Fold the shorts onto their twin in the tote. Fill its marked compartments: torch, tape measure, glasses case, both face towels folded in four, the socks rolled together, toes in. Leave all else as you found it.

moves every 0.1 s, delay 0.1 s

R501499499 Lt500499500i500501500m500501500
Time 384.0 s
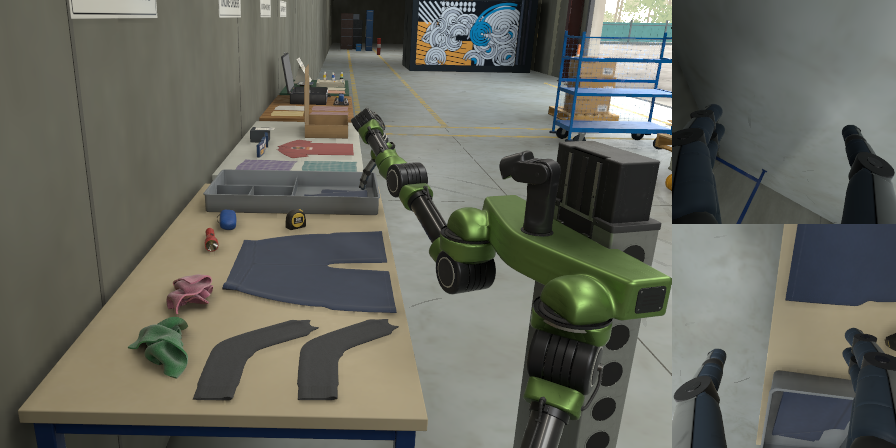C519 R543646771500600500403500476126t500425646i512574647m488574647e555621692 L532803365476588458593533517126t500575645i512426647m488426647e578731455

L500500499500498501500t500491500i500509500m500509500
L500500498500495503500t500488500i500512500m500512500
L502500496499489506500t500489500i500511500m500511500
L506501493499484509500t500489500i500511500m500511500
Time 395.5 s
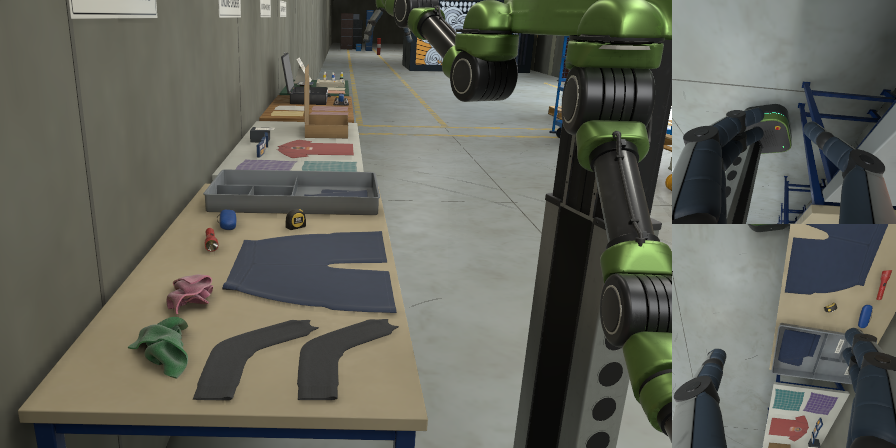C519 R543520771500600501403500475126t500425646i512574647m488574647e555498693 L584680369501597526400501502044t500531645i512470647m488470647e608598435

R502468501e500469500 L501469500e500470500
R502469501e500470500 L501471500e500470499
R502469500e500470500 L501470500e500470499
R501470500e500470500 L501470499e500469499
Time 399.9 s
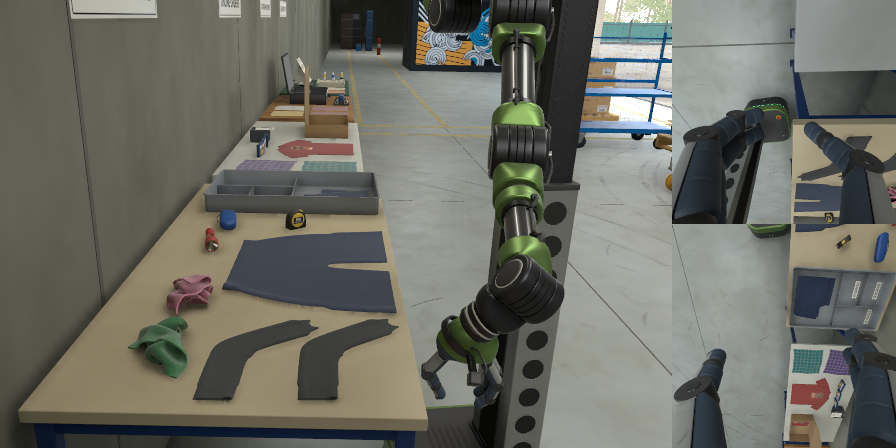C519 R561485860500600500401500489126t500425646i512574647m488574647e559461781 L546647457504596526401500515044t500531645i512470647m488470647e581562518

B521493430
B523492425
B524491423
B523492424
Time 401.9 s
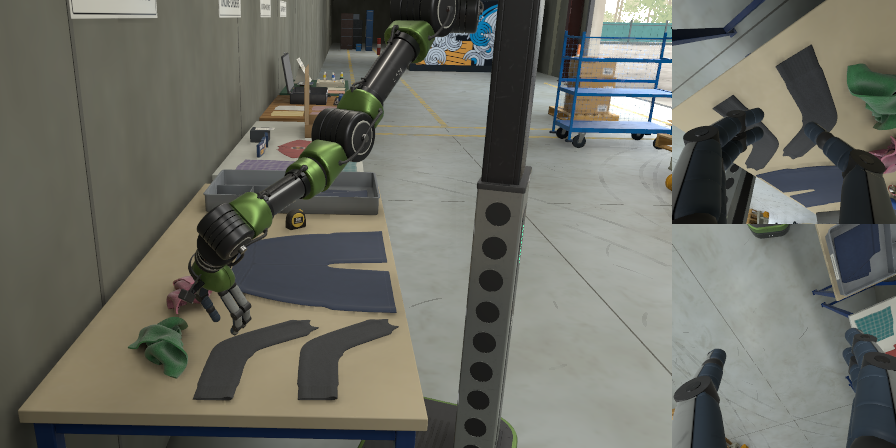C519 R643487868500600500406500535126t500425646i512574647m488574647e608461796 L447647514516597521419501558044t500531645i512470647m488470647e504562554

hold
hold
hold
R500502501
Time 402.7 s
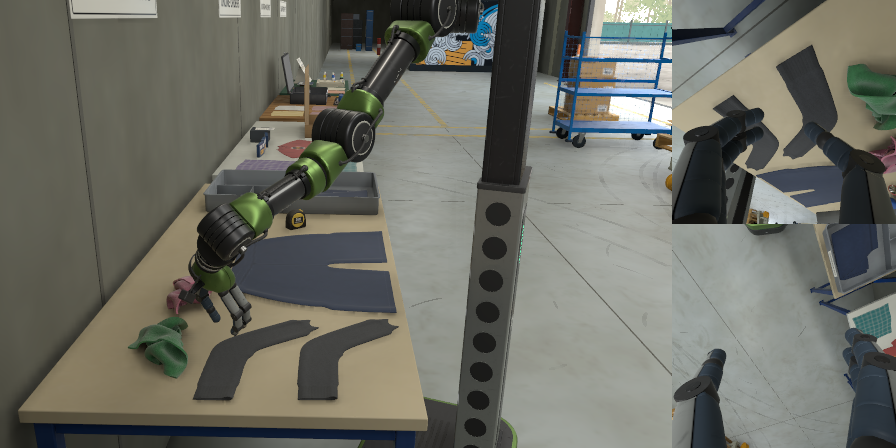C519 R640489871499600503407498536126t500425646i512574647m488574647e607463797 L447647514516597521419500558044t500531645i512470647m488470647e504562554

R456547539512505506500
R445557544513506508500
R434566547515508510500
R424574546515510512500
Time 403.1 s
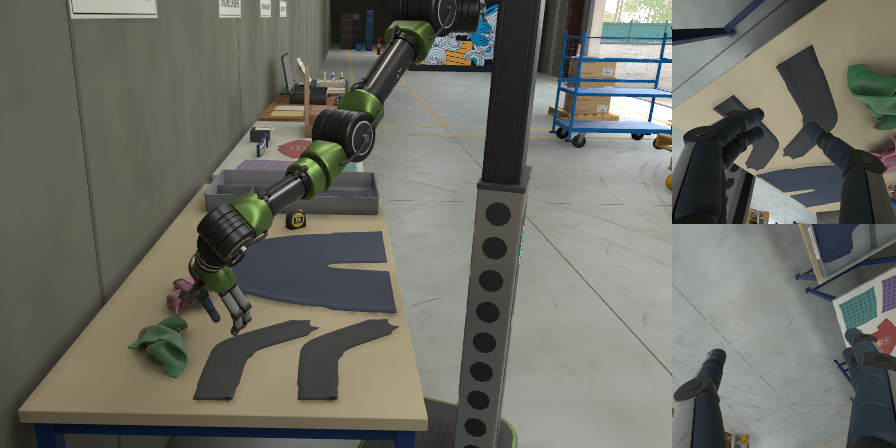C519 R626505885493599516409488540126t500425646i512574647m488574647e603473801 L447647514516597521419500558044t500531645i512470647m488470647e504562554

R414580543515512514500
R406585536514514516500
R400589527513516518500
R396591517512518519500
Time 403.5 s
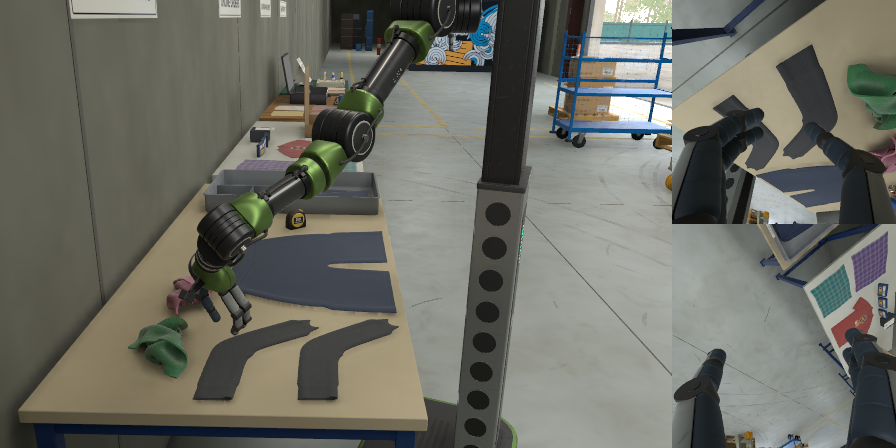C519 R598531901483593534419468548126t500425646i512574647m488574647e592491806 L447647514516597521419501558044t500531645i512470647m488470647e504562554

R394591506510520519500
R394588496509521518500
R395582485508521517500
R399573477509520515500
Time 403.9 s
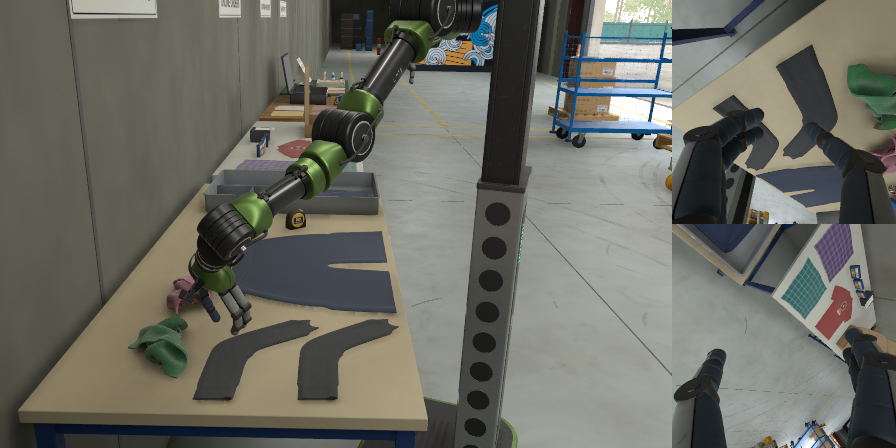C519 R563561905475583549439447559126t500425646i512574647m488574647e579517805 L447647514516597521419501558044t500531645i512470647m488470647e504562554

R403562470510519512500
R409550464512518510500
R416537460514516508500
R425526458515514508500
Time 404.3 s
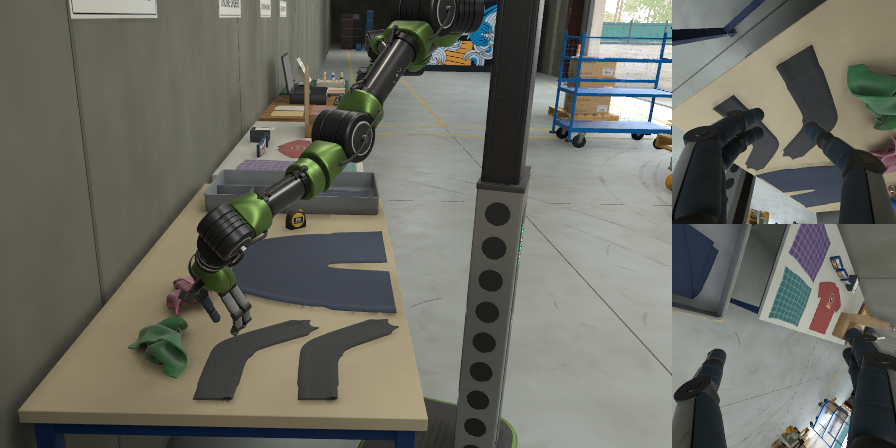C519 R531581898478573564460433563126t500425646i512574647m488574647e564541794 L447647514516597521419501558044t500531645i512470647m488470647e504562554

R435517458515512507500
R446511459514510507500
R456506462512509507500
R467503468510507507500
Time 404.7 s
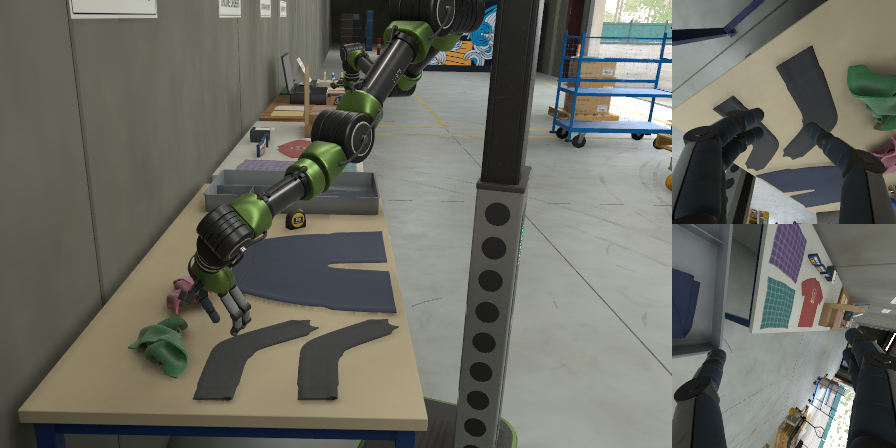C519 R508587886483560578473421555126t500425646i512574647m488574647e554557779 L447647514516597521419501558044t500531645i512470647m488470647e504562554

R476501476507505506500
R486501484505503504500
hold
hold
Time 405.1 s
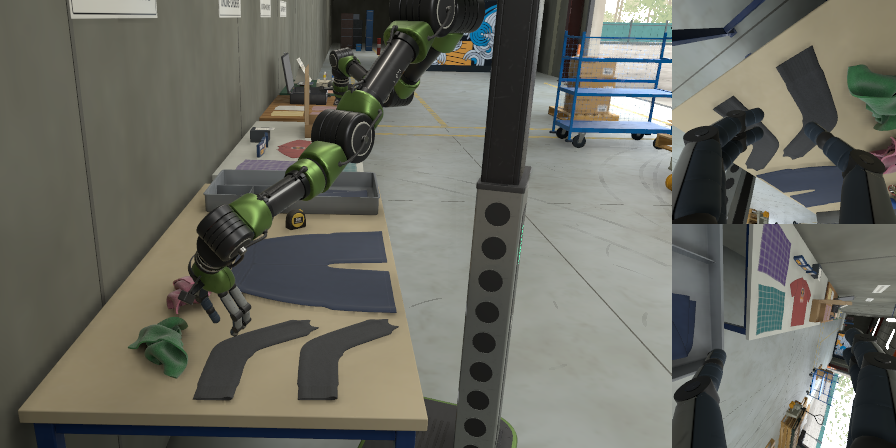C519 R500587878485552584481415549126t500425646i512574647m488574647e551564771 L447647513516597521419500558044t500531645i512470647m488470647e504562554

R501500500500500500500
R501499500
hold
hold
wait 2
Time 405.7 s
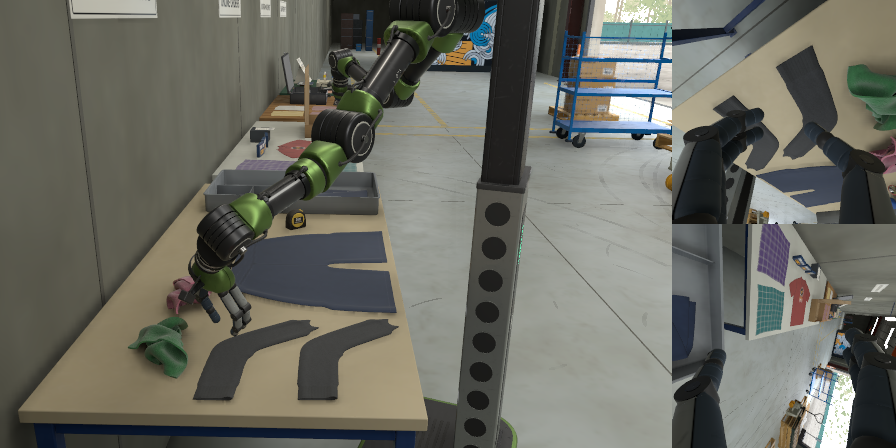C519 R499587878485552584481415549126t500425646i512574647m488574647e551565770 L447647514516597521419500558044t500531645i512470647m488470647e504562554

R503499500
hold
hold
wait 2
R497503495500500501500t500507500i500493500m500493500 L501499503t500504500i500496500m500496500
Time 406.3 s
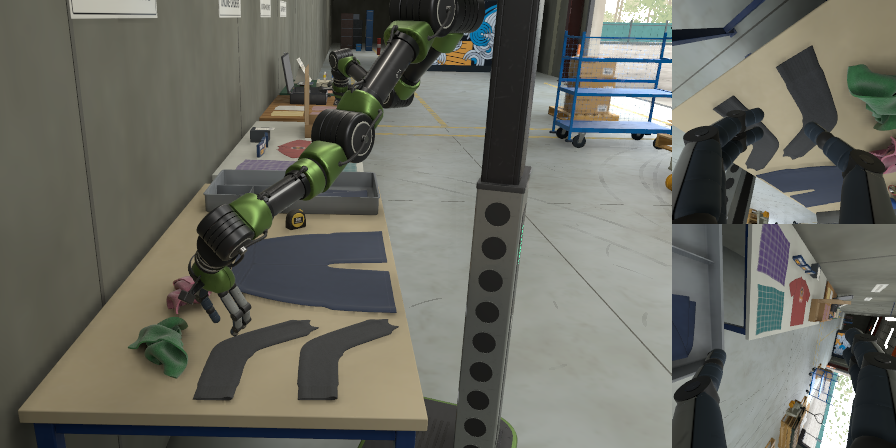C519 R500587878485552584481415549126t500425646i512574647m488574647e551565770 L447647514516597521419500558044t500531645i512470647m488470647e504562554

R491506489500499502500t500512500i500488500m500488500 L500500507500501501500
R483511480500499503500t500511500i500489500m500489500 L498500513500503501500
R477514473500499504500t500511499i500490499m500490499 L497501517500504501500
R471520463500499506500t500511500i500489500m500489500 L496501522500505501500
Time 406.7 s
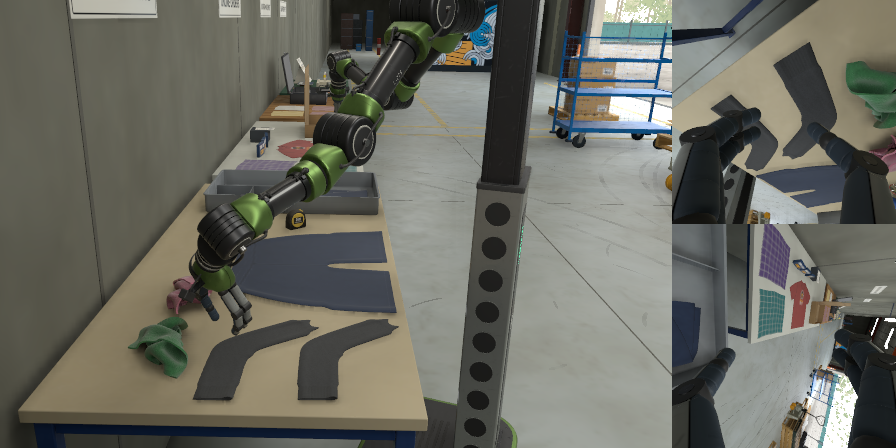C519 R496589874483552584483415549107t500437646i512561647m488561647e550567768 L447647516515597521420500560051t500535645i512467647m488467647e505564556

R466522455500498507500t500511500i500489500m500489500 L495502526499506502500
R465525449500498508500t500512500i500488500m500488500 L494502528499506502500
R465525446499498508500t500511500i500489500m500489500 L494502529500506502500
R468525444499498508500t500511500i500489500m500489500 L494502530500506502500
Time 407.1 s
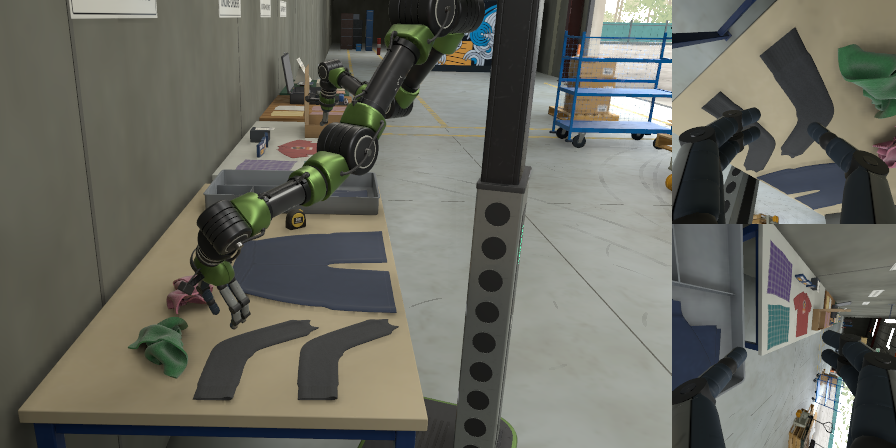C519 R484597860478550584489413548079t500451646i512548647m488548647e549572759 L445648524515597519424499565051t500535645i512466646m488466646e507570562

R470525442498497508500t500511500i500488500m500488500 L495502530500507502500
R472524440498497508500t500504500i500497500m500497500 L495503531500507502500
R474524439497497508500t500514498i500489499m500489499 L494502530500507502500
R476523439497498508500t500503500i500498500m500498500 L494502530500506502500
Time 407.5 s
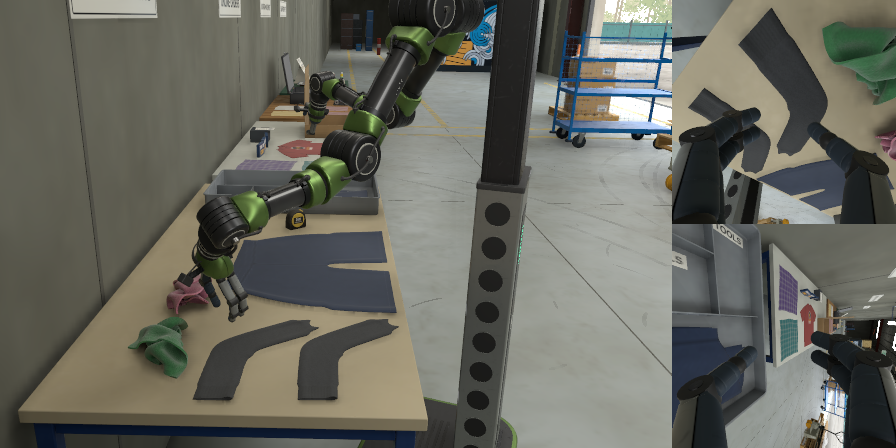C519 R473605841471549582495413550059t500462646i512537647m488537647e550579748 L443649534514597518429498570051t500535645i512466646m488466646e509576569

R479523438497498508500t500513497i500489498m500489498 L495503530500506502500
R482523437496498508500t500497500i500501500m500501500 L495503530500506502500
R484522435495498508500 L495503530500507502500
R487521435495498508500 L495502529499507502500
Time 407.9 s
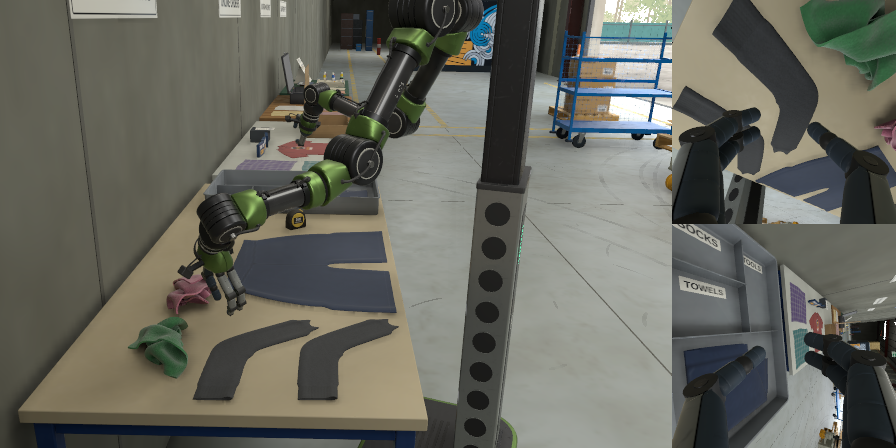C519 R464612821465549580502415552045t500469644i512531646m488531646e553584738 L442650544513598517434496575051t500535645i512466646m488466646e510579575

R488521434494498508500 L495503529499506502500
R491521434494498507500 L495503530499506502500
R493521434493498507500 L495503530500506502500
R496520434492498507500 L495503530500507502500
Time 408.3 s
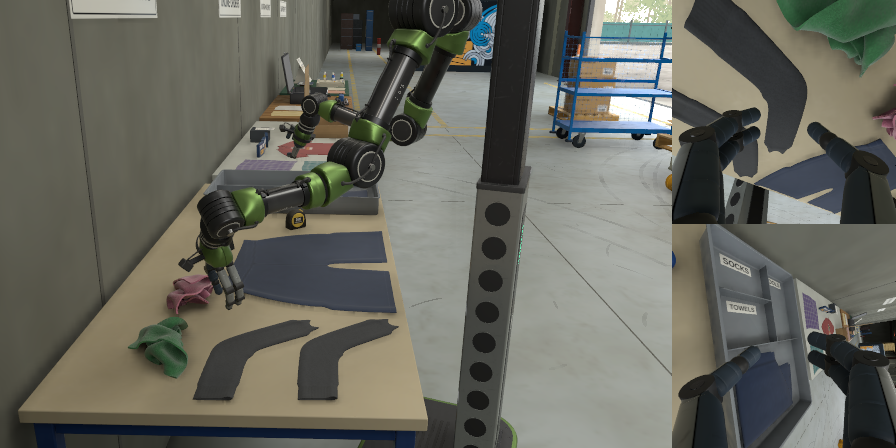C519 R459620799460550577508419557052t500465645i512534646m488534646e558588728 L440652553512598515440496580051t500535645i512466646m488466646e512582581

R498520433492498507500 L495503530500507502500
R500519433492498506500 L495503530500507502500
R502519433491498505500 L496503530500506502500
R504519433490498505500 L496503530500506502500
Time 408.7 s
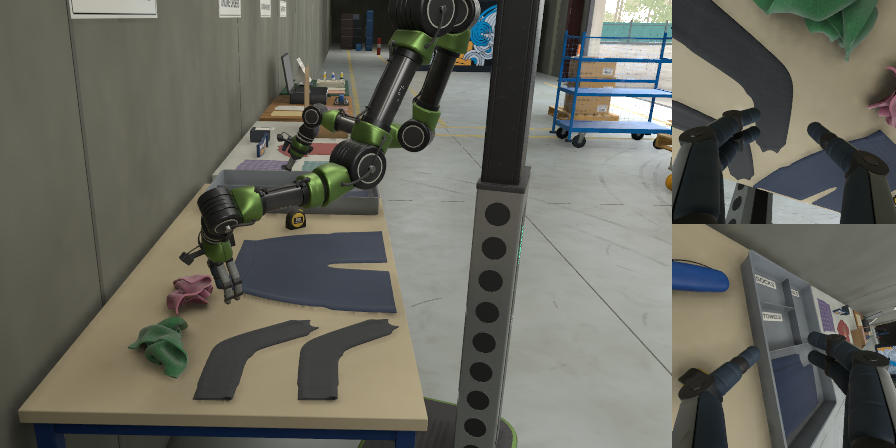C519 R456626777455553572513424564052t500465645i512534646m488534646e565591721 L438653563512598514447495584051t500535645i512466646m488466646e513584586

R506519433490498504500 L496503530500506502500
R507519433490498504500 L496503531500506502500
R508518438490498503500 L496503529500506502500
R507513456492499502500 L497502521500505502500
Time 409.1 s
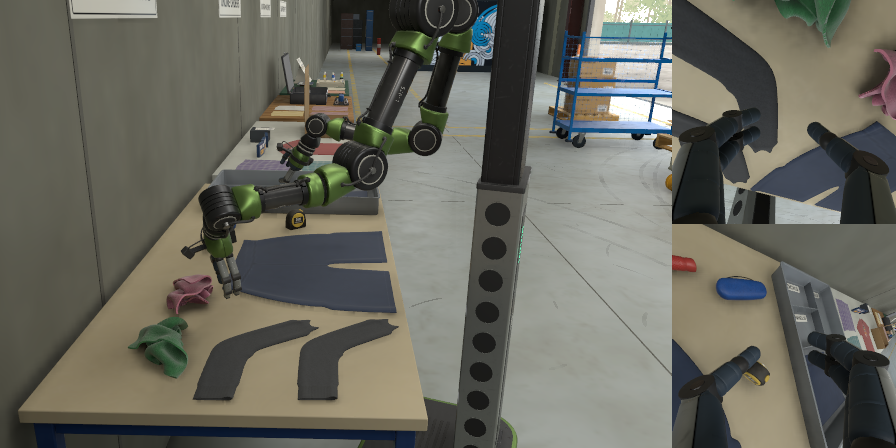C519 R457633755451558565515432572052t500465645i512534646m488534646e571593716 L437654573511599513453494588051t500535645i512466646m488466646e515586590

R505506476
hold
hold
hold
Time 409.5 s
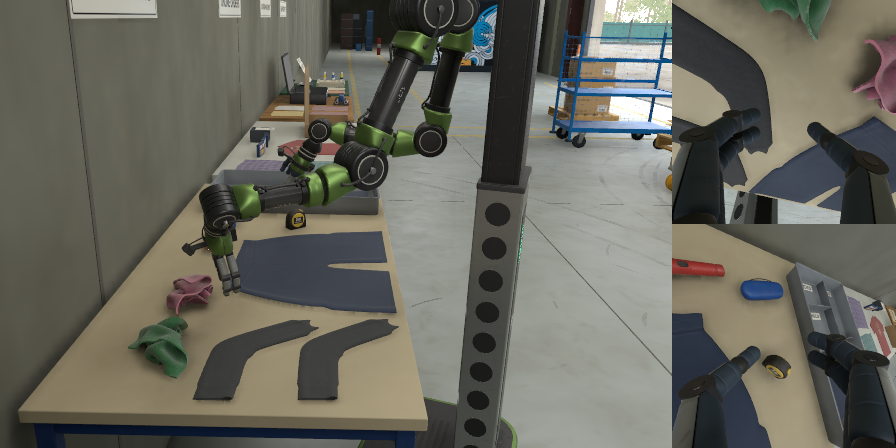C519 R457635746449561561516437576052t500465645i512534646m488534646e574593714 L436655577510599512456493589051t500535645i512466646m488466646e515587592

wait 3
L503498501
R501500502
hold
hold
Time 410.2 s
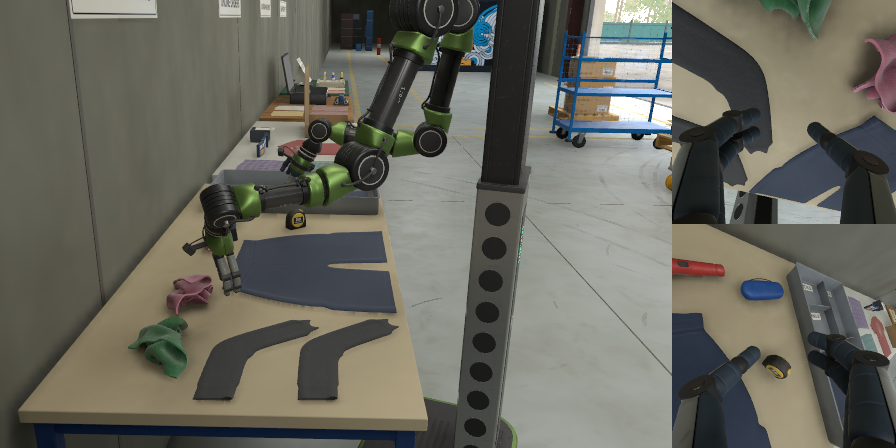C519 R457635746449561561516437576052t500465645i512534646m488534646e574593714 L437655577510599512456493589051t500535645i512466646m488466646e516587592

L501498501
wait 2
R506505479497499501500 L500500510499502501500
R510511458493499501500 L498502519499504501500
R514517440490499501500 L497503527499505502500
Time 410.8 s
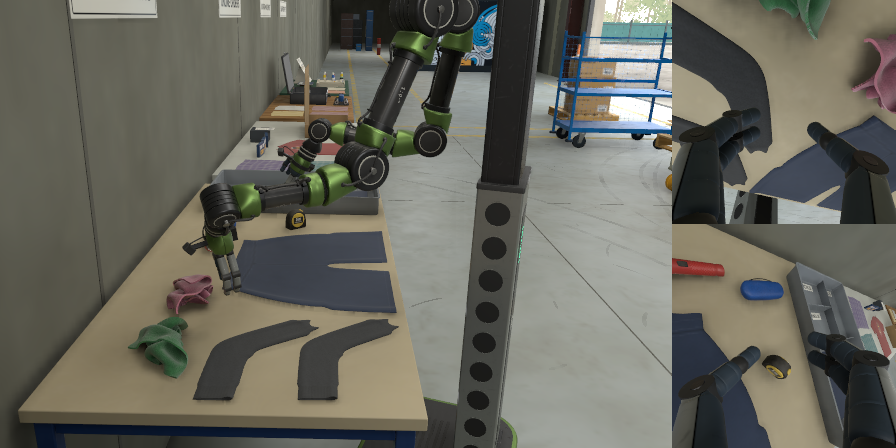C519 R457636745449561561516437576052t500465645i512534646m488534646e575593714 L437655577509599512456493590051t500535645i512466646m488466646e516587592

R516519436488499500500 L496503529500506502500
R518519435488499499500 L496503530500506502500
R520520436488499499500 L496503530500506502500
R521520436488498498500 L497503531500506502500
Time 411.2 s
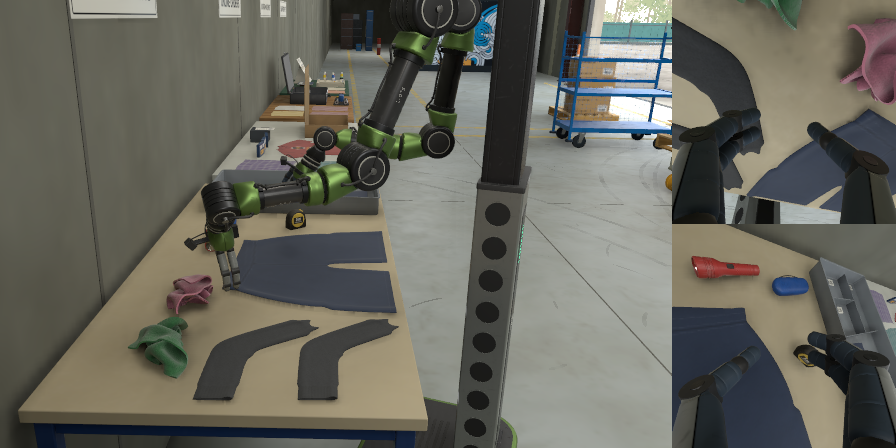C519 R461641725448567553516447583052t500465645i512534646m488534646e579594712 L436656586508599511462493592051t500535645i512466646m488466646e517588596

R522520437488498497500 L497503531500506502500
R524520438488498496500 L497503530500506502500
R526520438488499495500 L496503530499506502500
R527519439488499494500 L497503530499506502500
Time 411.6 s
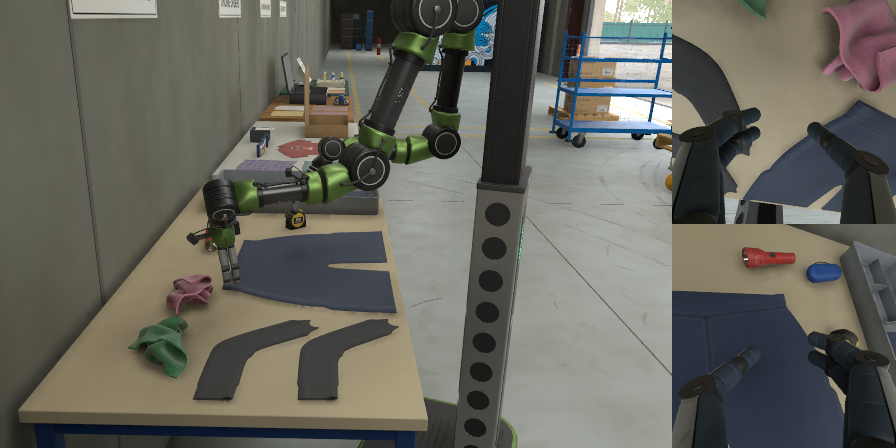C519 R467648703449575543513457590052t500465645i512534646m488534646e582594711 L434657596507599510469492595051t500535645i512466646m488466646e517588599

R528519439489499494500 L497503530500506502500
R530519440489499493500 L497504530500506502500
R532519441490499492500 L496504530500506502500
R534519442490499491500 L497504530500506502500
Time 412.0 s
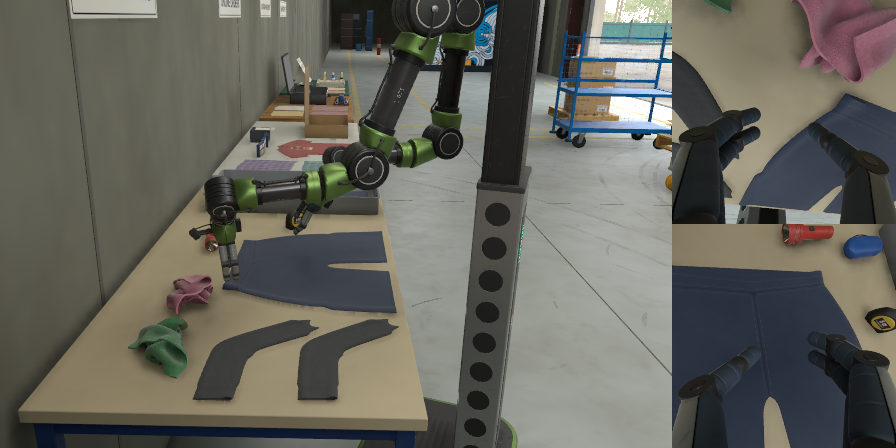C519 R475655682454582533510468594052t500465645i512534646m488534646e583594711 L433659606506599509475492597051t500535645i512466646m488466646e518589602

R535519443490499491500 L497505530500506502500
R537518444491499491500 L497505530500506502500
R539518445491499490500 L497506530500506502500
R541517446492499489500 L496506530500507502500
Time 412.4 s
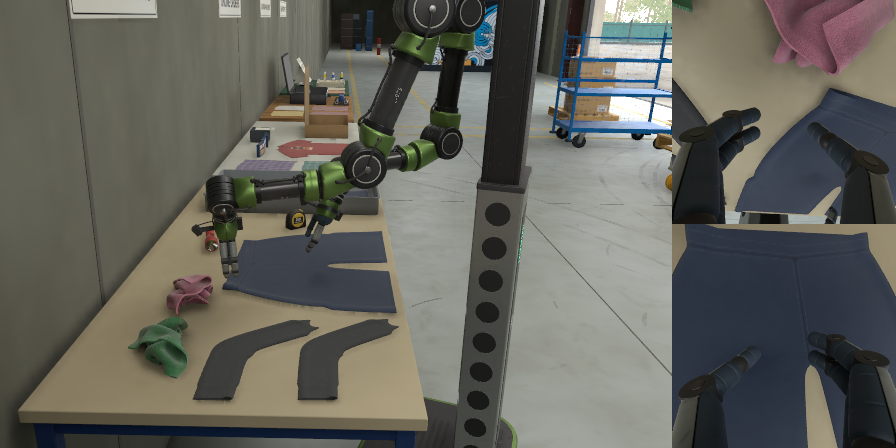C519 R485662662462589523507478597052t500465645i512534646m488534646e582594709 L432661615505600509482492598051t500535645i512466646m488466646e517589605

R543517447493499489500 L497507530500507502500
R545516449494500489500 L497507529499506502500
R547515450494500488500 L497508529499506502500
R549514452495500488500 L496510528500506502500
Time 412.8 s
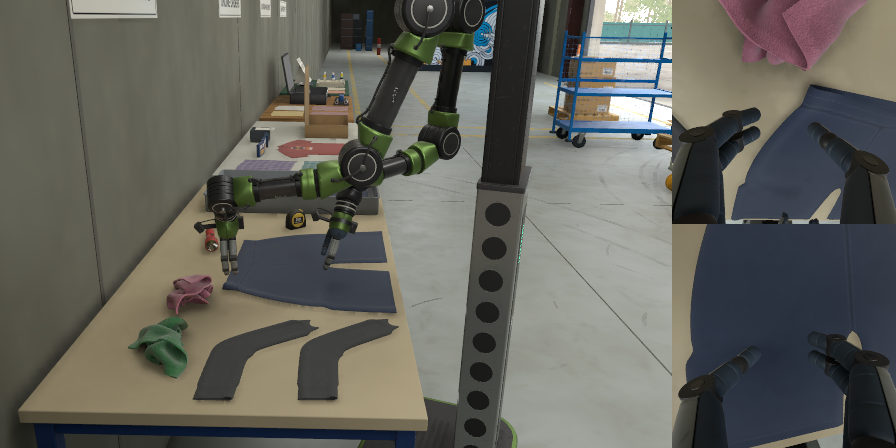C519 R498668644472595515504485599052t500465645i512534646m488534646e580594706 L431663625503600508490492599051t500535645i512466646m488466646e515588607

R551513453495500488500 L496512527500505502500
R553513456496500487500 L497514525500505502500
R554512458497500487500 L498516524500504502500
R550510463498500488500 L498516521500504502500
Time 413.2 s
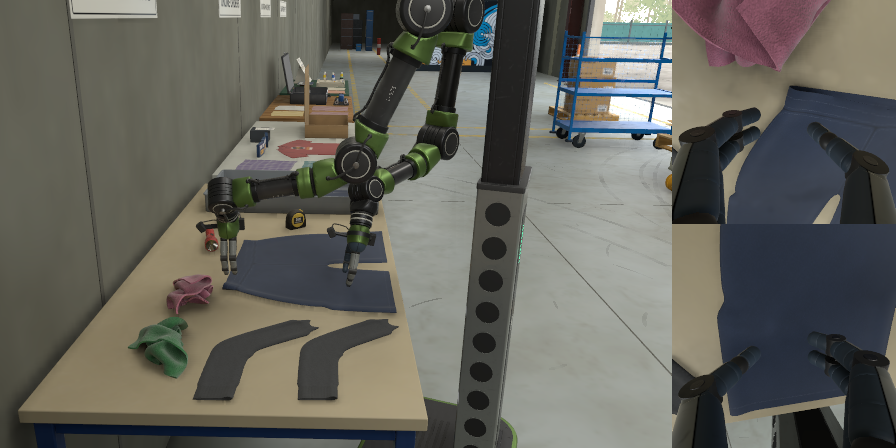C519 R513673627485598510503490599052t500465645i512534646m488534646e578593701 L430667634502600507496493600051t500535645i512466646m488466646e513587610

R545508469498500490500 L498514518
R536505477498500492500 L499511514500503501500
R527504485499500494500 L499508510
R517502491 L500504507
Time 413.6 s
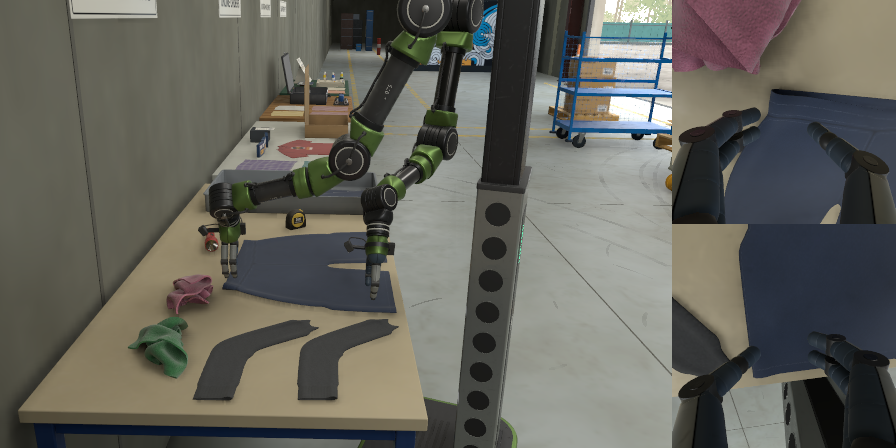C519 R528676615497600508502492600052t500465645i512534646m488534646e577592696 L429672640501600507500493600051t500535645i512466646m488466646e509586612

hold
hold
hold
hold
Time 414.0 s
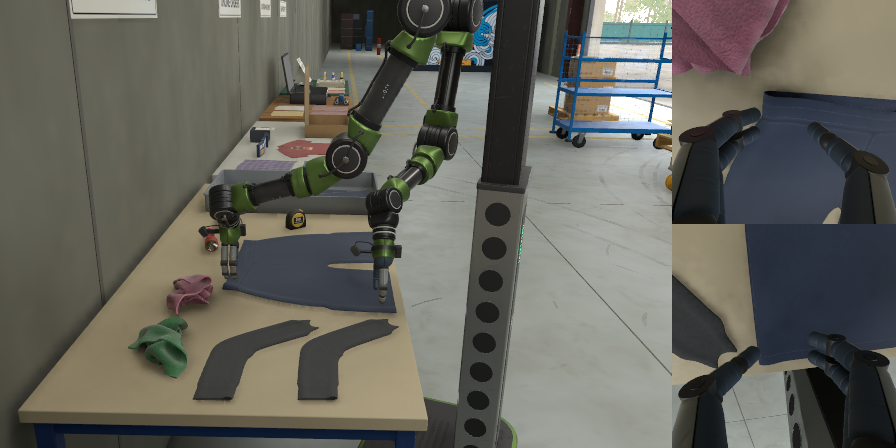C519 R532676613500600507502493600052t500465645i512534646m488534646e577592695 L429674641500600507501493600051t500535645i512466646m488466646e508585613

R502502500 L501504500
R502506498 L501509500
R503511497 L500516500
R503515496 L500520501
R503515498 L500519501
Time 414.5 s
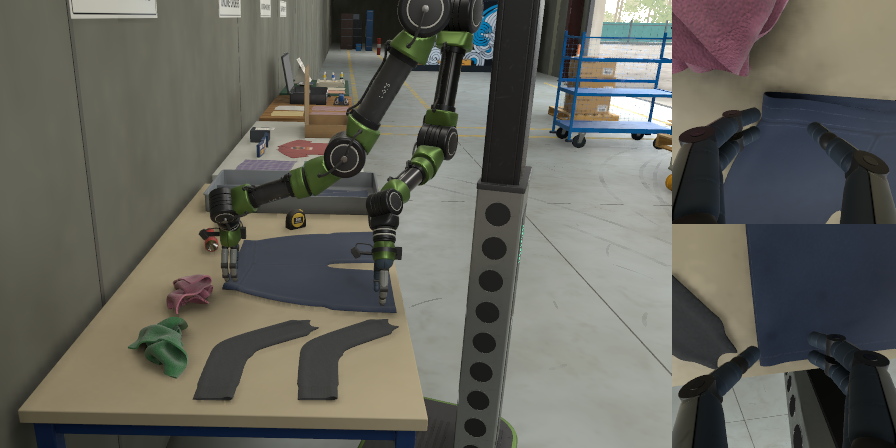C519 R532678612500600507502493600052t500465645i512534646m488534646e576592694 L429676641500600507501493600051t500535645i512466646m488466646e506584613

R502512499 L501515501
R502509500 L501511501
R502508501 L502509500
R502507501 L501507501
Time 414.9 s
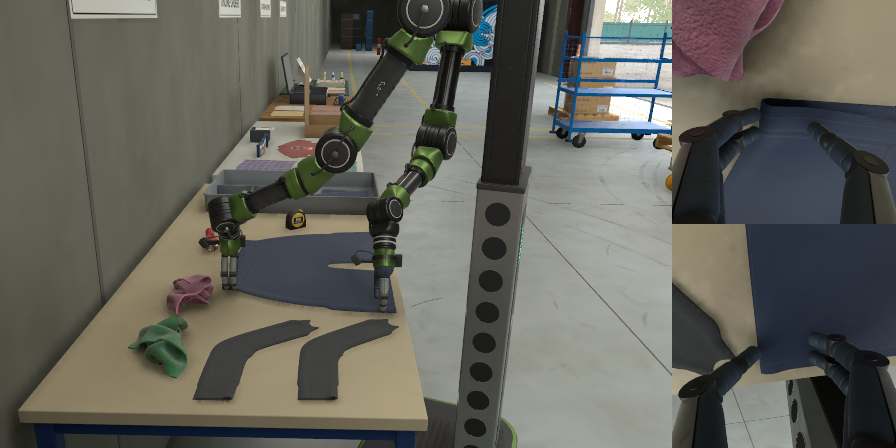C519 R532682611500600507502493600052t500465645i512534646m488534646e575591692 L429682641501600507501493600051t500535645i512466646m488466646e501581613

R501506501 L501505500
L501503501
hold
Rt500499501
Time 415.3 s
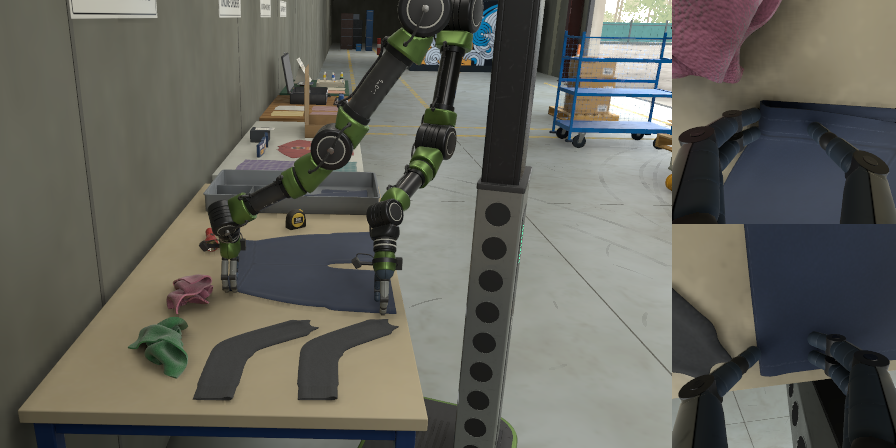C519 R533684611500600507502493600051t500466645i512534646m488534646e575591691 L429684641500600507501493600051t500535645i512467646m488467646e499580614

hold
hold
R501502503t500504500i500495500m500495500 L501501502t500495500i500504500m500505500
R501502504 L501501503
R501502505t500505500i500495500m500495500 L502501504i500504500
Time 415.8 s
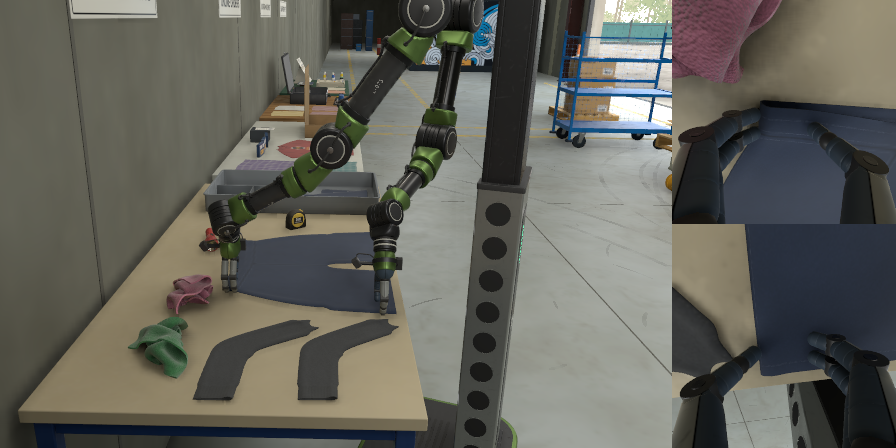C519 R533684611500600506502494600050t500466645i512533646m488533646e575591691 L429684641500600507501493600050t500534645i512467646m488467646e498580614

R501502506t500504500i500495500m500495500 L502501505t500496500i500504500m500504500
R501502507t500504500i500495500m500495500 L503501506t500496500i500504500m500504500
R501502507t500504500i500495500m500495500 L503501506t500496500i500504500m500504500
R501501507t500504500i500495500m500495500 L503500506t500496500i500504500m500504500
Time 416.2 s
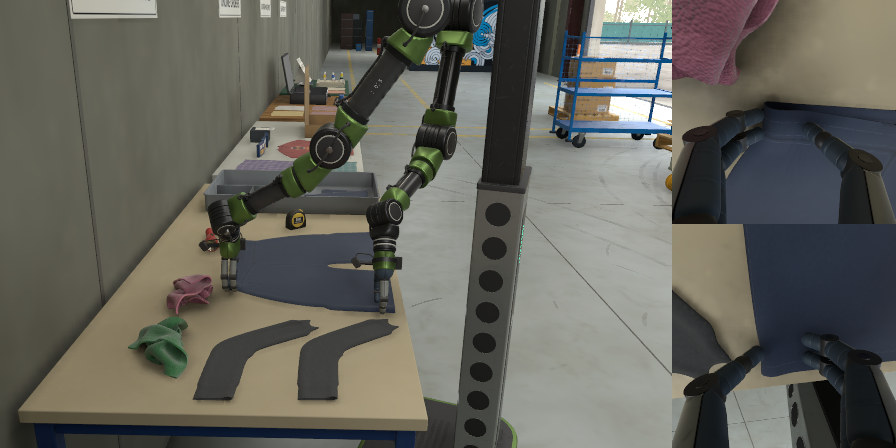C519 R533684612500600506502494600040t500470645i512527646m488527646e575591692 L428684642500600507501493600040t500528645i512471646m488471646e498579614

R501501507t500504500i500495500m500495500 L503500505t500496500m500504500
R501501507t500504500i500495500m500495500 L502500505t500496500i500504500m500504500
R501501506t500504500i500495500m500495500 L502500505t500496500m500504500
R502501506t500504500i500495500m500495500 L502500505t500496501i500504501m500504501
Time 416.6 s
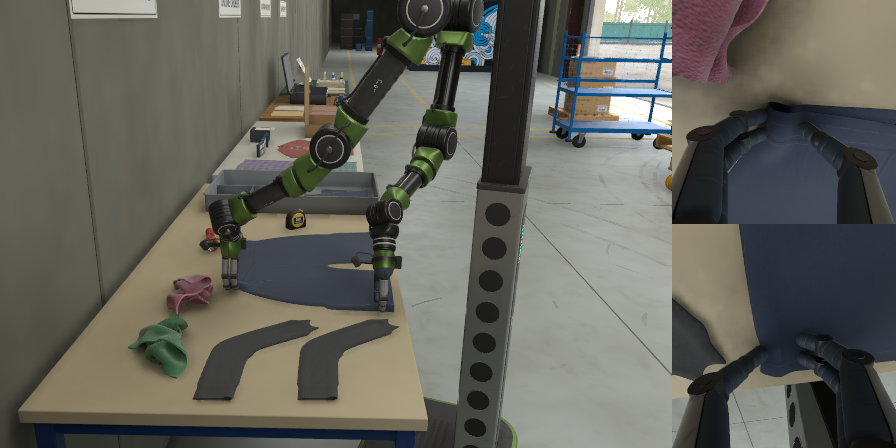C519 R533684614500600506502494600030t500474645i512521646m488521646e576592694 L429684644500600507501493600032t500524645i512474646m488475646e498579615

R502501506t500504500i500495500m500495500 L502500505t500496501i500504501m500504501
R502501506t500504501i500495500m500495500 L502500505t500495500i500504500m500504500
R501501506i500495500m500495500 L502501505t500494500i500505500m500505500
R501501506t500504500i500495500m500495500 L502501505t500494500i500505500m500505500
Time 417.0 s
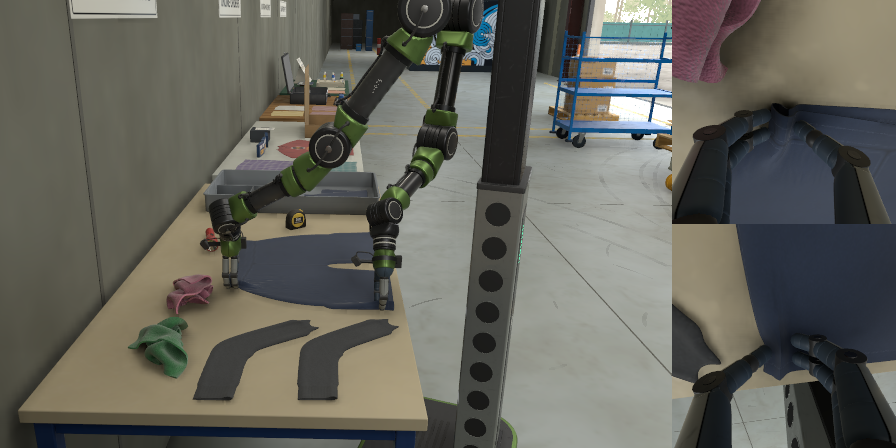C519 R533684615500600507502493600020t500478645i512515647m488515646e576592695 L429684645500600507501493600024t500519646i512478647m488478647e498579615

R501502506t500505500i500495500m500495500 L502500505t500494500i500505500m500505500
R501502506t500505500i500495500m500495500 L502500505t500494500i500505500m500505500
R501501505t500505500i500495500m500495500 L502500505t500494500i500505500m500505500
Rt500505500i500495500m500495500 Lt500494500i500505500m500505500
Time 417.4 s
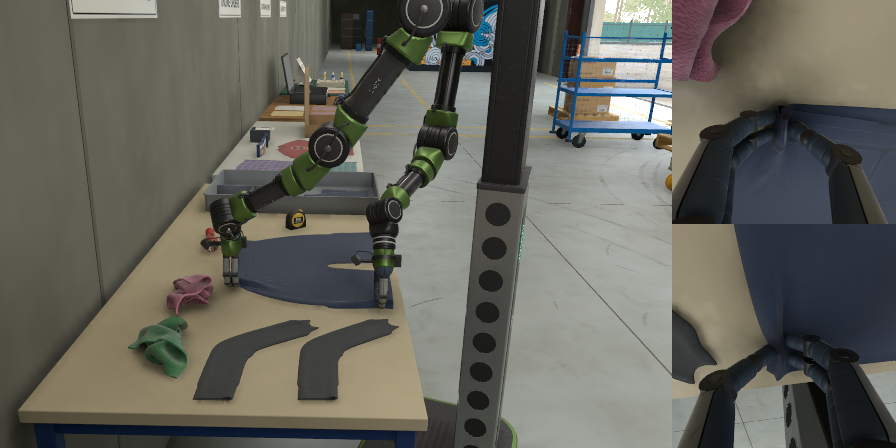C519 R533684616500600507502493600009t500483645i512510647m488510647e577592696 L429684647500600507501493600011t500512646i512483647m488483647e498579616

R502501503t500505500i500495500m500495500 Lt500494500i500505500m500506500
Rt500506500i500494500m500494500 Lt500493500i500506500m500506500
Rt500501499i500494499m500494499 Lt500499499i500506499m500507499
Rt500508497i500494497m500494497 Li500508499m500505499
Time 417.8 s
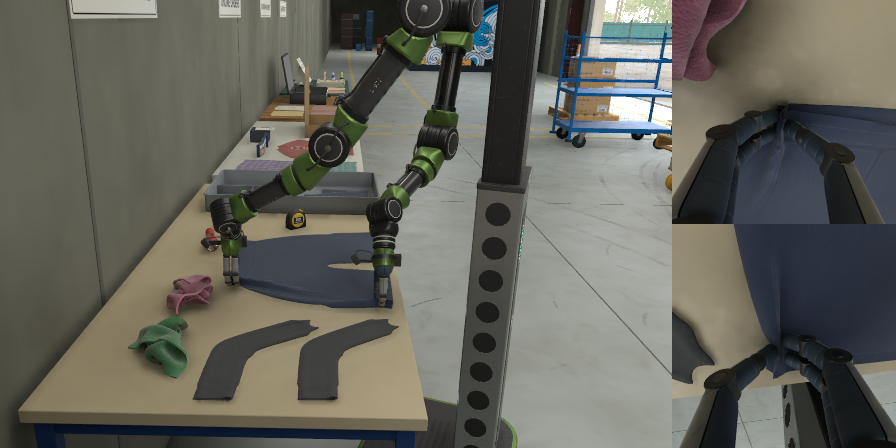C519 R533684617500600507502493600004t500485647i512506648m488506648e577592696 L429684647500600507501493600005t500508647i512486648m488485648e498579616

Rt500520491i500485493m500485493 Li500508498m500503498
Rt500529484i500479488m500479488 Li500508499
Rt500530482i500477487m500477487 Li500503499m500503499
Rt500529483 Lt500487494i500511495m500511496
Lt500477487i500519491m500519492
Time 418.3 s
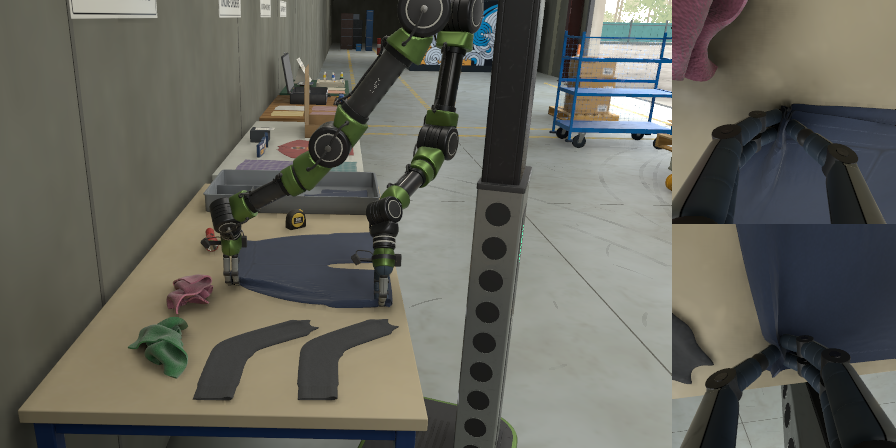C519 R533684617500600507502493600000t500489645i512504646m488503646e577592696 L429684647500600507501493600005t500510647i512490648m488486647e498579616

Lt500470481i500525487m500525488
hold
hold
R502498502 L502499501m500522489
R501494503499499501500 L502498501499500500500
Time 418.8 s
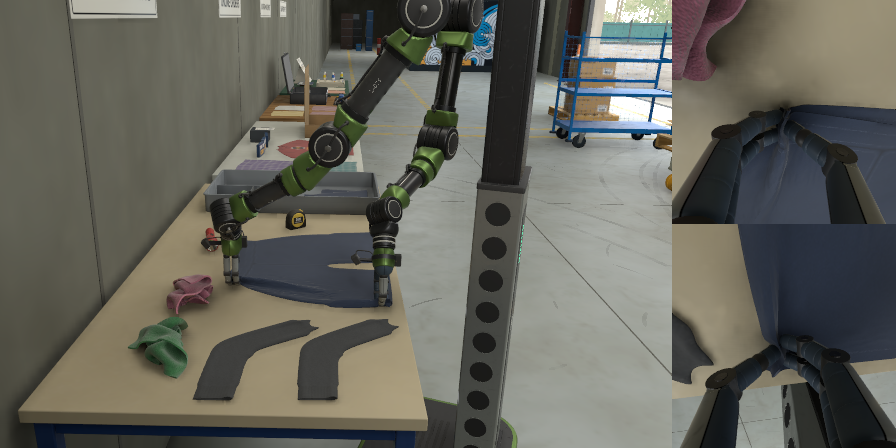C519 R533684617500600507502493600000t500489645i512504646m488503646e577592696 L429684647500600507501493600000t500507645i512490647m488490646e498579616

R501487504498499501500 L502496501498500500500
R501481505497499502500 L502493501
R500473507496500502500 L502491502497500500500
R500469508495500503500 L501489502497500500500
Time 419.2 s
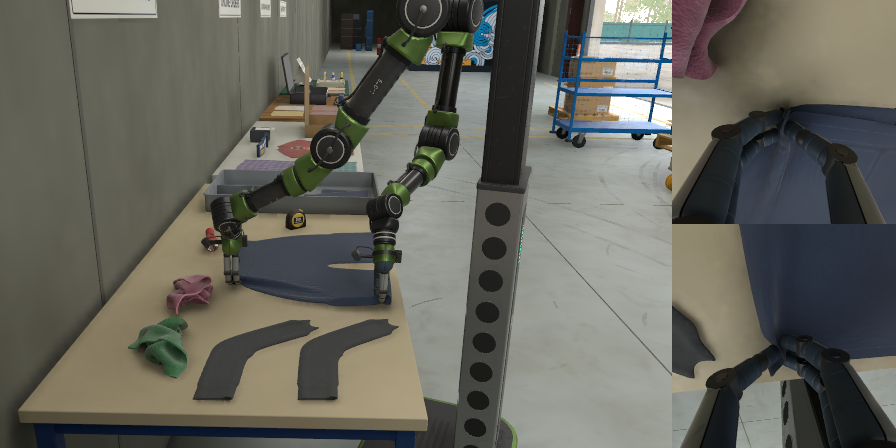C519 R533681618499600505501495600000t500489645i512504646m488503646e579593699 L429684647500600506501494600000t500507645i512490647m488490646e500580616

R500466511495500503500 L502488502496500500500
R500466512495500503500 L502487502496500500500
R500466514495499503500 L502487502496500500500
R499466515495499503500 L502487503496500500500
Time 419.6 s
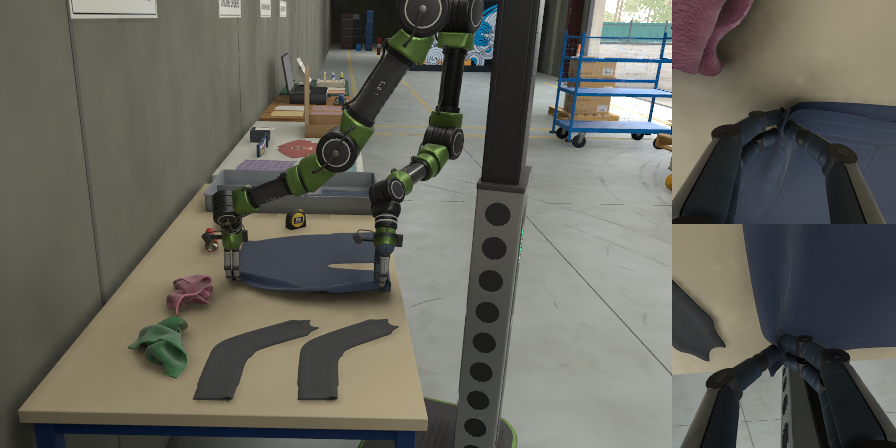C519 R532671621495600500501500600000t500489645i512504646m488503646e584594707 L429680648500600502501498600000t500507645i512490647m488490646e503582617

R499467517495499503500 L502488503496500500500
R499468518495500503500 L501488503496500500500
R500469520495500503500 L502488504496500500500
R500470521495500503500 L502488504496500500500
